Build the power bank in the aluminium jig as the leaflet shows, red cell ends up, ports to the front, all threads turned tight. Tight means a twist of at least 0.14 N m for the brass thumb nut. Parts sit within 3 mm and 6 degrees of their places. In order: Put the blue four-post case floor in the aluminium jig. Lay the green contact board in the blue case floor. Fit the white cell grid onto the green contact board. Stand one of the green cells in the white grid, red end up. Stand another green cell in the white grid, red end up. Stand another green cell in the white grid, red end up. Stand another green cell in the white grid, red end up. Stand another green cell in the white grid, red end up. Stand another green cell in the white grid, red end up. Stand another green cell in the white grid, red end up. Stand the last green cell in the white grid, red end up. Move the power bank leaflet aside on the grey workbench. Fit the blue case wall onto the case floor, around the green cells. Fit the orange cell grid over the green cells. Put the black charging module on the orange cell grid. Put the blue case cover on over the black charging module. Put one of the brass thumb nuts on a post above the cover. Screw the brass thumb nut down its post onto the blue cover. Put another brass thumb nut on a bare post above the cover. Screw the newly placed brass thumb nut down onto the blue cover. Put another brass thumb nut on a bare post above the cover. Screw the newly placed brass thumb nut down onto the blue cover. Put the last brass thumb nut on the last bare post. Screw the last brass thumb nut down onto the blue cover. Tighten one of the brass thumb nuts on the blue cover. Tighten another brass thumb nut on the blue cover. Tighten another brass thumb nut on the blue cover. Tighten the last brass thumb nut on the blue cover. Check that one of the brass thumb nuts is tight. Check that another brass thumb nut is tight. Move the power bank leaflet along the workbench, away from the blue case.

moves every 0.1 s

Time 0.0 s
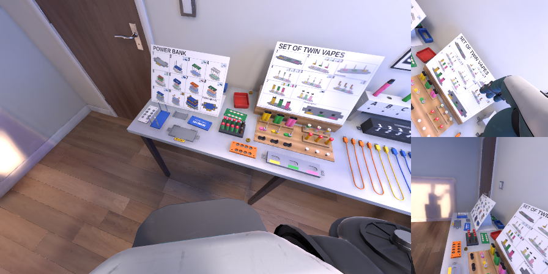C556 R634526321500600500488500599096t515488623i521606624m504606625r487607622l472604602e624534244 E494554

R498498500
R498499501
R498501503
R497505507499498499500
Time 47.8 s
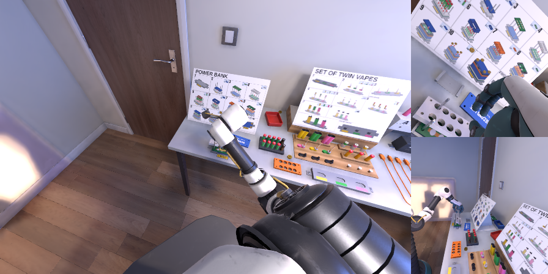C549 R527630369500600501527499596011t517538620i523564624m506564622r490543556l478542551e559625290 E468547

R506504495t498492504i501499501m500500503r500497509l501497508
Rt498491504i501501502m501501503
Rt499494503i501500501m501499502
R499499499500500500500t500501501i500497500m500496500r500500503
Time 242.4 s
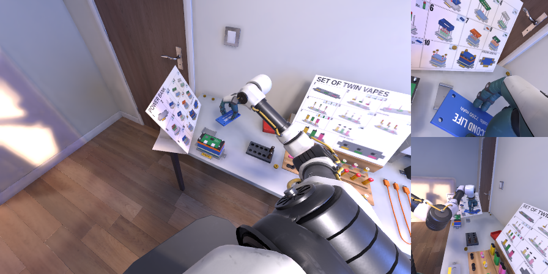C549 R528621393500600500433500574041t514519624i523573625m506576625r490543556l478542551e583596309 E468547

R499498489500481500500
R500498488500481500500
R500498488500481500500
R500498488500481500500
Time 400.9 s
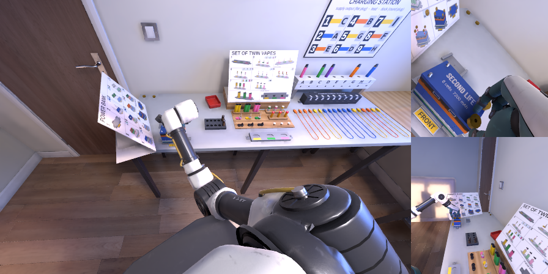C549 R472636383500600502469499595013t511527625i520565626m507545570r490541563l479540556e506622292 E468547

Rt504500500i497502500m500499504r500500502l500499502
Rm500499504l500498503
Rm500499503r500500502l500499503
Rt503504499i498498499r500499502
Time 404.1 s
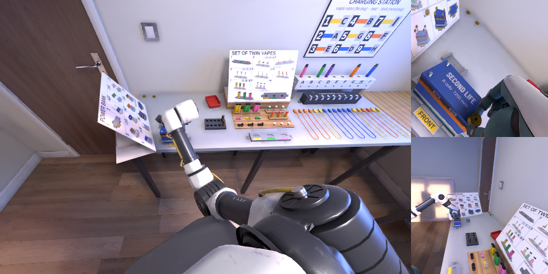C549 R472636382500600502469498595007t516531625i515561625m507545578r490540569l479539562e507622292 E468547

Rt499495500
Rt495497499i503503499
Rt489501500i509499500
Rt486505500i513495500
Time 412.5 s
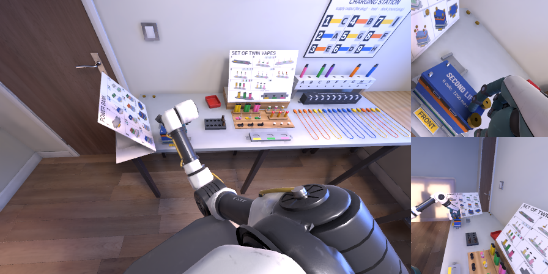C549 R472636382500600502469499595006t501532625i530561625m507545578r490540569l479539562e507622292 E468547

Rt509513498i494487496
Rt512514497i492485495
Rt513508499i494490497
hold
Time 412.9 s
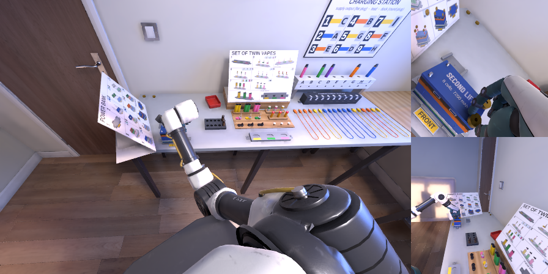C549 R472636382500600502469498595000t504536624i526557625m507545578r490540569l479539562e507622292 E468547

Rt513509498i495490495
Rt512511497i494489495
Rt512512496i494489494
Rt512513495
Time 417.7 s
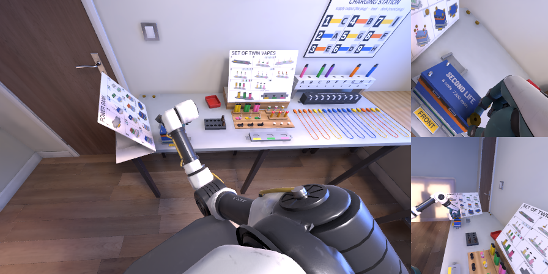C549 R472636382500600502469499595008t514530625i516562625m507545578r490540569l479539562e506622292 E468547

Rt500496500i499505500
Rt495498500i505503500
Rt489502500i511498500
Rt486506500i514494500
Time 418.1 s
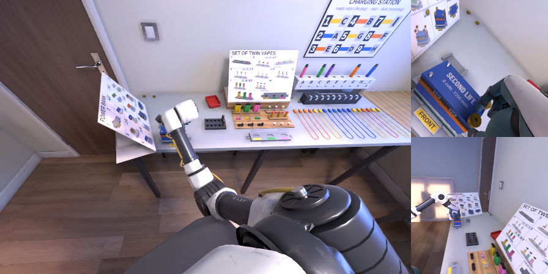C549 R472636382500600502469499595014t510527624i520566625m507545578r490540569l479539562e507622292 E468547

Rt489508500i509493500
Rt498509500i502491499
Rt507513499i495488497
Rt512514498i493485495
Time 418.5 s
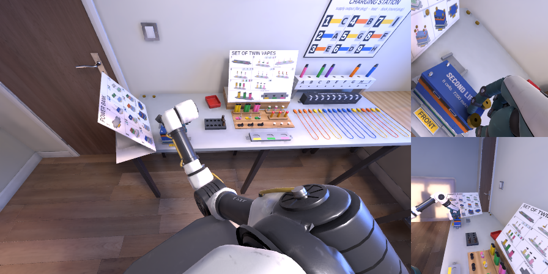C549 R472636382500600502469498595000t502536624i528557624m507545578r490540569l479539562e507622292 E468547

Rt513509499i494489496
Ri495490496
Rt512509497i494490495
Rt513510497
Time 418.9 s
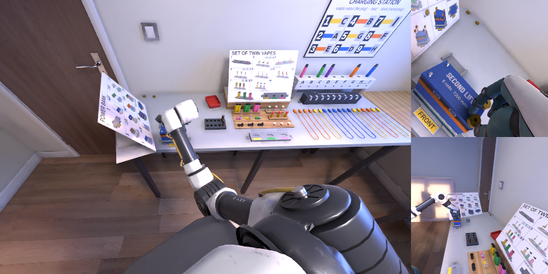C549 R472636382500600502469498595002t505535625i525558625m507545578r490540569l479539562e507622292 E468547

Rt513512496i495489495
Rt513513495i496488494
Rt512515495i495487495
Rt512515495
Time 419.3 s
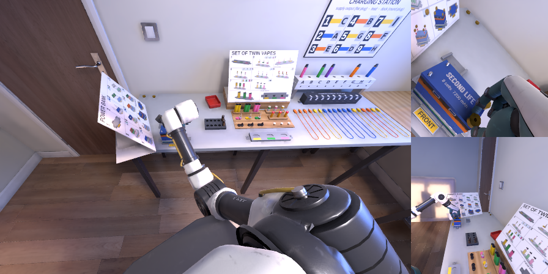C549 R472636382500600502469499595006t510532624i519560625m507545578r490540569l479539562e507622292 E468547

Rt510516495
Rt503499500i499502500
Rt502496500i500505500
Rt501496500i499505500
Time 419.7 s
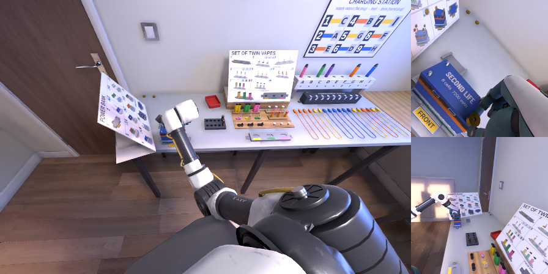C549 R472636382500600502469499595010t515529625i515563625m507545578r490540569l479539562e506622292 E468547

Rt498497500i503504500
Rt491501500i508500500
Rt486505500i513496500
Rt487507499i512493499
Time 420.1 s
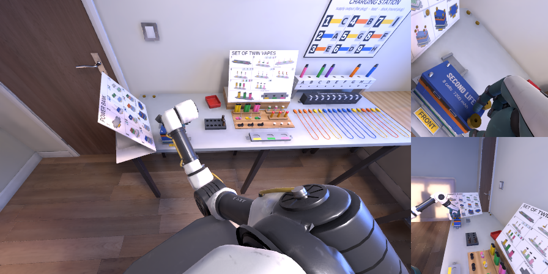C549 R472636382500600502469498595012t507528625i523565625m507545578r490540569l479539562e507622292 E468547

Rt494509499i505492499
Rt504511499i498489498
Rt511514498i493486496
Rt514509499
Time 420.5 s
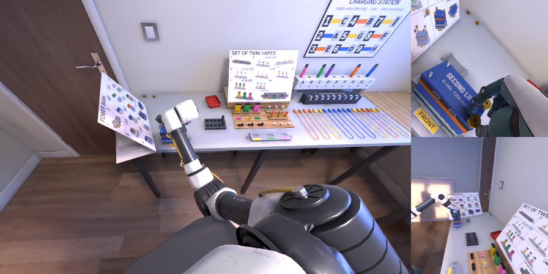C549 R472636382500600502469498595000t502537624i528557624m507545578r490540569l479539562e507622292 E468547

hold
Ri495490496
Rt512510497i494489495
Rt513511496
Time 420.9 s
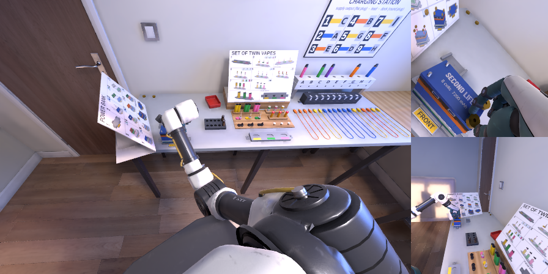C549 R472636383500600502469498595002t505535625i525558625m507545578r490540569l479539562e506622292 E468547

Ri495488495
Rt513513495i496488494
Ri496487494
Rt512515495i498487495
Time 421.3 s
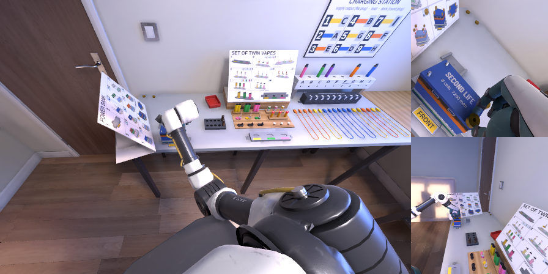C549 R472636382500600502469498595005t510533624i518560624m507545578r490540569l479539562e506622292 E468547

R498498498t506498500i497502500
Rt505496500i499504500
Rt505495500i499506500
Rt501497500i500504500
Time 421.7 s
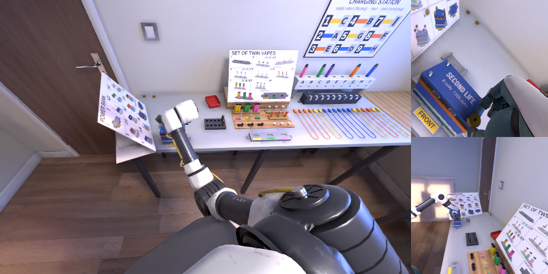C549 R472636382500600502469499595012t515528624i515564624m507545578r490540569l479539562e506622292 E468547

Rt494499500i506502500
Rt487503500i511497500
Rt486507500i514494500
Rt491508500i509493500
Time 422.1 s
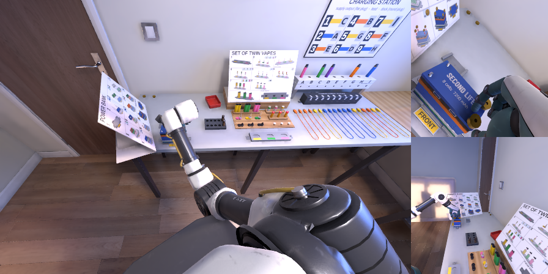C549 R472636382500600502469499595012t506528624i524564625m507545578r490540569l479539562e507622292 E468547

Rt500510500i501491499
Rt509513499i494487497
Rt512514498i492485495
Rt513509499i494490496
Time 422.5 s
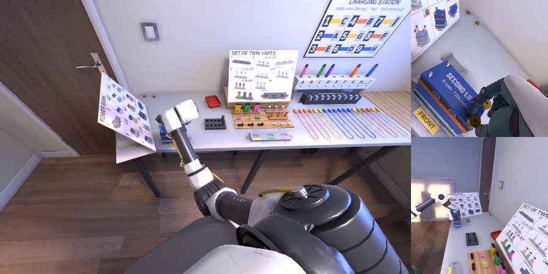C549 R472636382500600502469498595000t503537625i527557625m507545578r490540569l479539562e507622292 E468547

Rt513508498
Ri495490495
Rt513510497i495489495
Rt513512496i495488495
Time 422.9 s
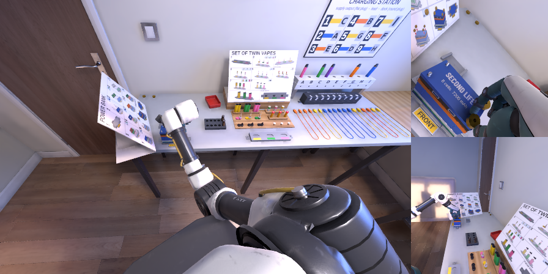C549 R472636382500600502469498595002t506535625i524558625m507545578r490540569l479539562e506622292 E468547

Rt513513495i496488494
Ri496487495
Rt512515495
Ri500487495
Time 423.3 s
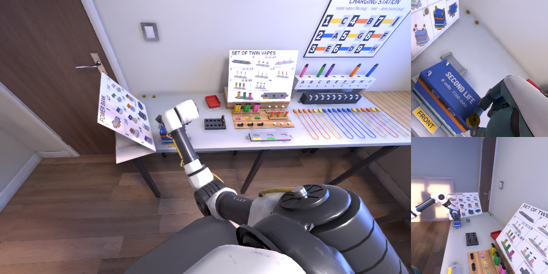C549 R472636382500600502469499595006t511532624i516560625m507545578r490540569l479539562e506622292 E468547

Rt505498500i500503500
Rt503495500i499506500
Rt502495500i499506500
Rt497497500i503503500
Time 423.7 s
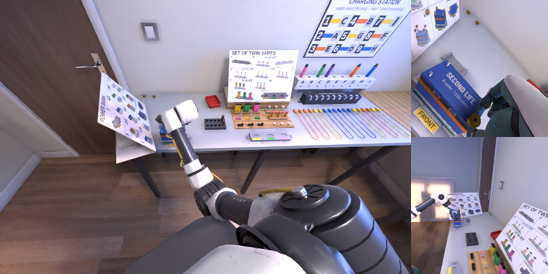C549 R472636382500600502469499595013t515527625i515565625m507545578r490540569l479539562e506622292 E468547

Rt490501500i509499500
Rt486505500i513495500
Rt488507500i512493500
Rt497509499i505492499
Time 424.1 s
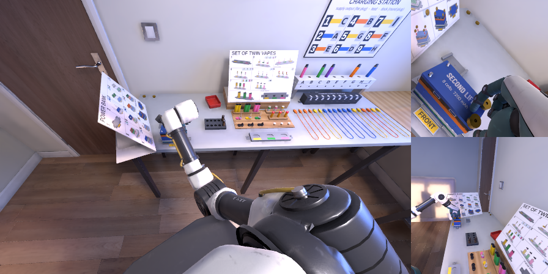C549 R472636382500600502469498595010t503529625i526563625m507545578r490540569l479539562e507622292 E468547

Rt506513499i497489498
Rt512515498i493486496
Rt513509499i493489496
hold
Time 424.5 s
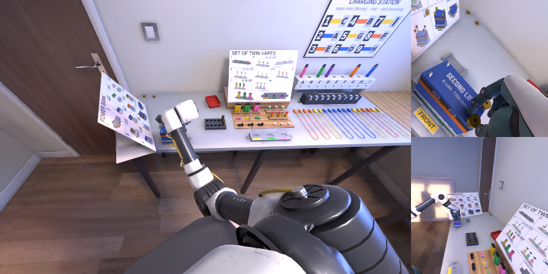C549 R472636382500600502469498595000t503537624i527556625m507545578r490540569l479539562e507622292 E468547

Rt513509498i494490495
Rt512510497
Rt513512496i495489495
Rt513513495
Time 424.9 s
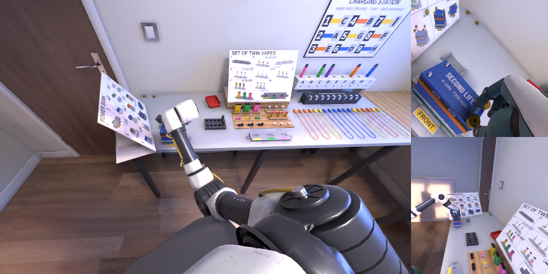C549 R472636382500600502469498595003t506534624i523559625m507545578r490540569l479539562e506622292 E468547

Ri496487494
Rt512514495i497487495
hold
Rt506498500i497502500
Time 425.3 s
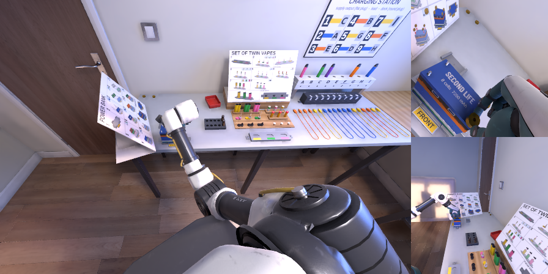C549 R472636382500600502469499595006t511532624i516560625m507545578r490540569l479539562e506622292 E468547

Rt505496500i499505500
Rt504495500i499506500
Rt500497500i502504500
Rt492500500i507501500
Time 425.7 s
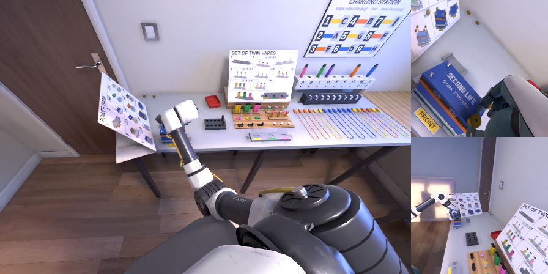C549 R472636382500600502469499595014t515527624i516566625m507545578r490540569l479539562e506622292 E468547

Rt487504500i512497500
Rt486507500i512493500
Rt493508500i507492500
Rt502511499i499490498
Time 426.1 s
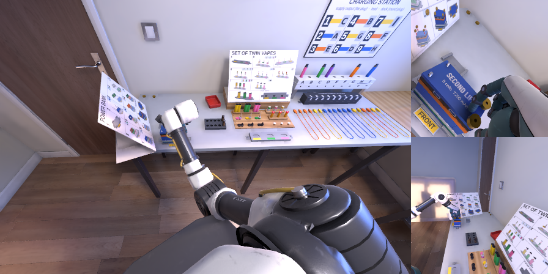C549 R472636382500600502469499595006t501532625i529560625m507545578r490540569l479539562e507622292 E468547

Rt510514498i494487496
Rt512514498i493486495
Rt513508499i495490496
Ri495490496
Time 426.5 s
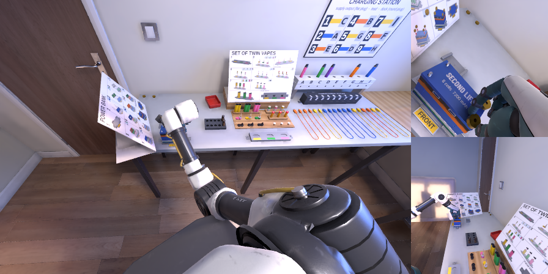C549 R472636382500600502469498595000t504537624i526557625m507545578r490540569l479539562e507622292 E468547

Rt513509497i495490495
Rt513510497i494489495
Rt513511496
Rt513513496i495488495
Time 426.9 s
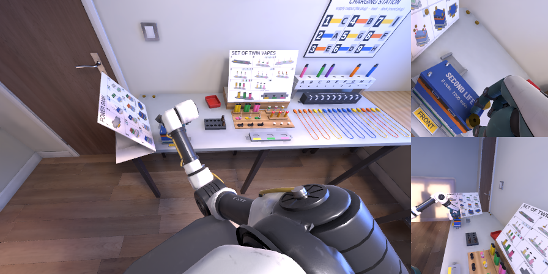C549 R472636382500600502469498595003t507534624i522559625m507545578r490540569l479539562e506622292 E468547

Rt512514495
Rt512515495i498487495
hold
Rt506497500i498504500
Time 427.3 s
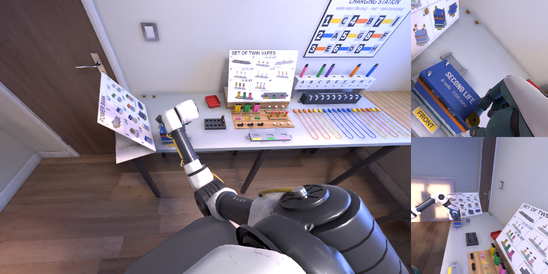C549 R472636382500600502469498595006t512532624i517560625m507545578r490540569l479539562e506622292 E468547

Rt504495500i498507500
Rt502495500i499506500
Rt496498500i505503500
Rt489502500i511498500
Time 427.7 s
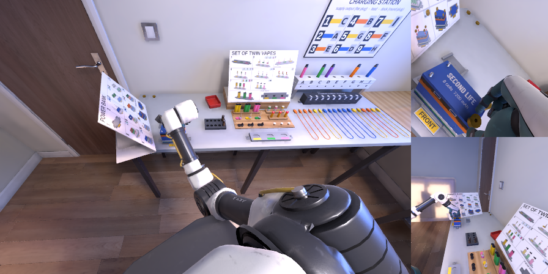C549 R472636382500600502469498595014t514527624i516566625m507545578r490540569l479539562e506622292 E468547

Rt486506500i513494500
Rt490508500i510493500
Rt498510500i502491499
Rt507513499i495488497
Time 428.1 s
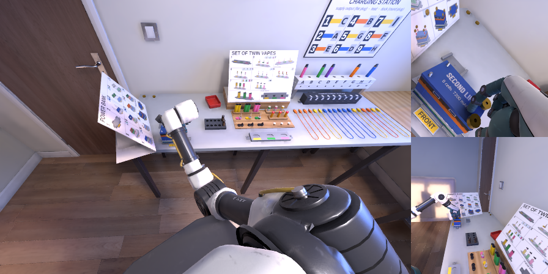C549 R472636382500600502469498595003t501534625i529559625m507545578r490540569l479539562e507622292 E468547

Rt512514497i493485495
Rt513509498i494489496
Ri495490496
Rt513508498i494490495
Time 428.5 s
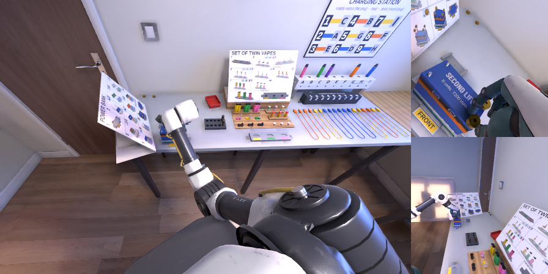C549 R472636382500600502469498595000t504536624i526557625m507545578r490540569l479539562e507622292 E468547

Rt513510497
Rt513511496i495489494
Rt513512496i495488495
Ri495488495
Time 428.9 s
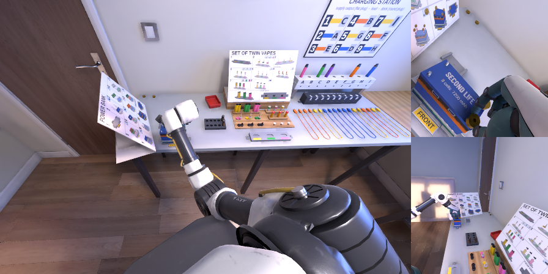C549 R472636382500600502469498595004t508534624i521559624m507545578r490540569l479539562e507622292 E468547

Rt512514495
hold
R498498498t506498500i499503501
Rt505495500i499506500
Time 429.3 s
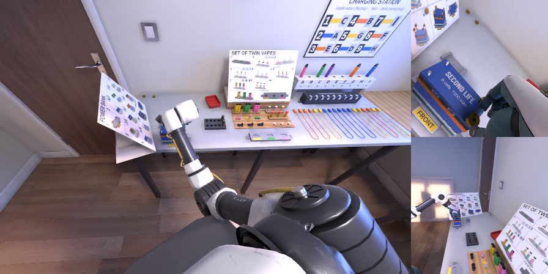C549 R472636382500600502469498595007t512531624i516560624m507545578r490540569l479539562e506622292 E468547

Rt504495500i499506500
Rt498497500i502504500
Rt491501500i509500500
Rt486505500i513496500
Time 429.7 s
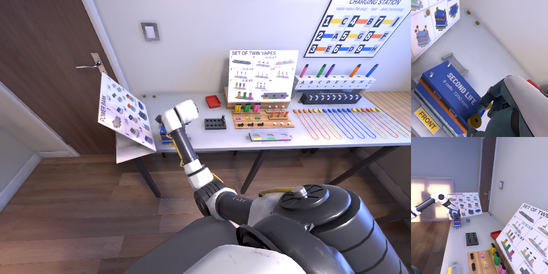C549 R472636382500600502469498595014t514526624i516566625m507545578r490540569l479539562e507622292 E468547

Rt487507500i512493500
Rt494508500i505492500
Rt504511499i498489498
Rt511514498i493486495
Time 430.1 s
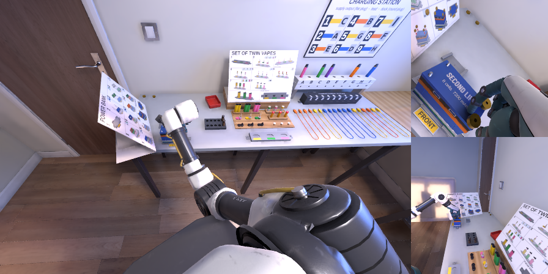C549 R472636382500600502469498595003t501534625i529558625m507545578r490540569l479539562e507622292 E468547

Rt514510499i494489496
hold
Rt513508499i495490496
Rt512509497i494489495
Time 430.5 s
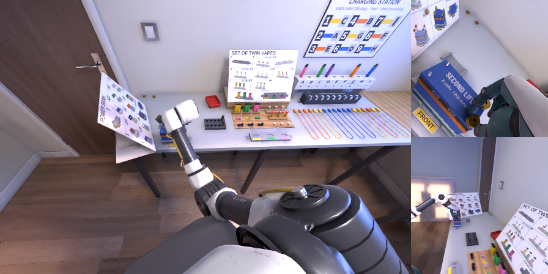C549 R472636383500600502469498595000t505536625i527557625m507545578r490540569l479539562e507622292 E468547

Rt512510496
Rt513512495i495488494
Ri496488494
Rt512514495i496487494
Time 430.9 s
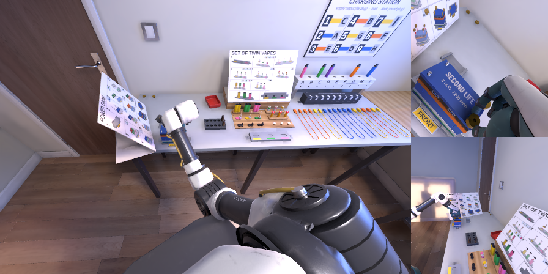C549 R472636382500600502469498595004t508533624i520559624m507545578r490540569l479539562e507622292 E468547

Rt512515495i498487495
Rt507498500i498502500
Rt505496500i499505500
Rt505495500i499506500
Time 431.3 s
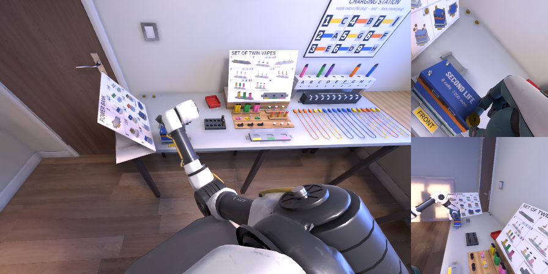C549 R472636382500600502469499595009t513529624i516562624m507545578r490540569l479539562e506622292 E468547

Rt501497500i500504500
Rt494499500i506502500
Rt487503500i511498500
Rt486507500i513494500
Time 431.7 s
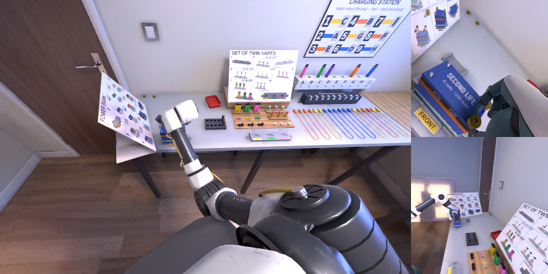C549 R472636382500600502469498595014t509527624i521565624m507545578r490540569l479539562e507622292 E468547

Rt491508500i509493500
Rt500510500i501490499
Rt509513499i495487497
Rt512514497i492485495
